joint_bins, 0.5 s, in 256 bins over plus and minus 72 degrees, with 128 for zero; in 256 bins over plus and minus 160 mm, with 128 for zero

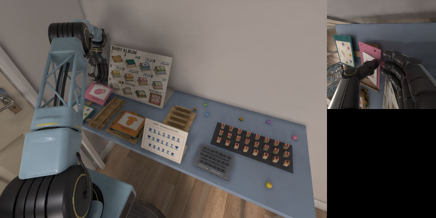R joints -28 68 4 47 10 85 33, 743 463 877, -41 4 -91, 91 -9 -41, 12, tips 0 -18 175, 30 13 178, 0 18 180, -30 12 178. Torso joints 506. Base. Camera 51 -281 1540, 63 26 -73, 34 -94 -4

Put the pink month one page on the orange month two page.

125 109 132 157 111 104 91 87 128 114 128 128 143 128 128 138 127 128 143 128 128 128 128 128
